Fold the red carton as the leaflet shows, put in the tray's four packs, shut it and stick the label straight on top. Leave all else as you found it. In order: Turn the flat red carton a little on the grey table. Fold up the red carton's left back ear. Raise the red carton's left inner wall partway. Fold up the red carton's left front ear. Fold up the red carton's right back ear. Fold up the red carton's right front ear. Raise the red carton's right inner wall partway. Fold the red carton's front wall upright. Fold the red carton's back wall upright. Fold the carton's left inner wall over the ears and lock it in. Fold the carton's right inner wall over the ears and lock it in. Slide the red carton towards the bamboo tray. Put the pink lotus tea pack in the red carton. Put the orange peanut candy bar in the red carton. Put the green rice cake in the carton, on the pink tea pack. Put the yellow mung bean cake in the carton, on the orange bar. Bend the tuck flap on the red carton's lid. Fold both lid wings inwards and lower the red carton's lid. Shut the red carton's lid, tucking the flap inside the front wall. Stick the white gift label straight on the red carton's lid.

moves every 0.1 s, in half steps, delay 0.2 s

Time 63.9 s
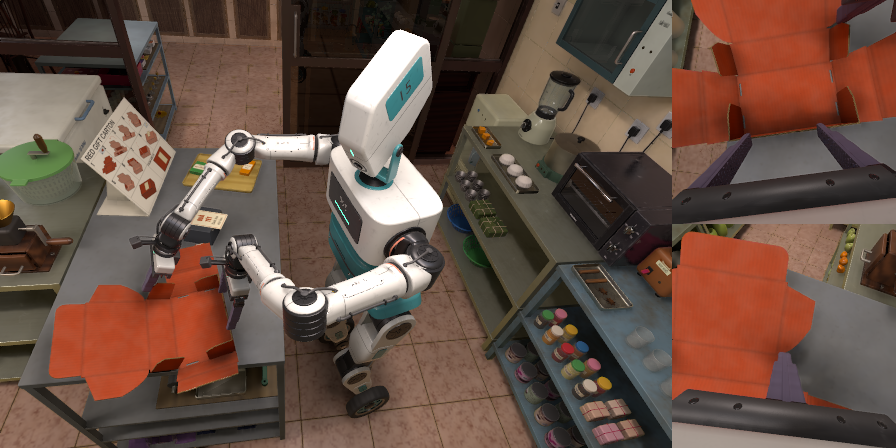C546 R381749412455587482463500593000e443665487 L441750397475596490462500593119e500664345

R552510521
R546518519
R539520516
R522520510
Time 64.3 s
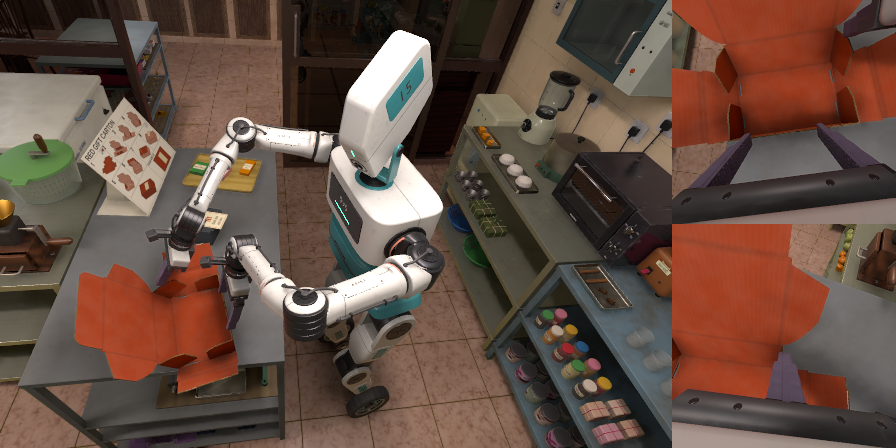C546 R391747415455587482463500593000e443660494 L441750397475596490462500593119e500664345

R509518505
hold
hold
R512518509509502482500
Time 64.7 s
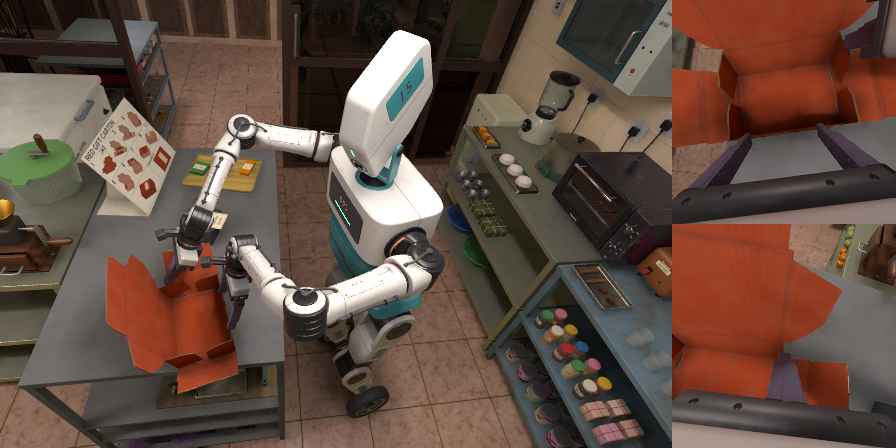C546 R394747416455587482463500593000e443660495 L442750397475596490462500593119e500664345

R527520514514502467500
R533518514516500461500
R536512513515498463500e499510472
R536514511512498466500e499510472
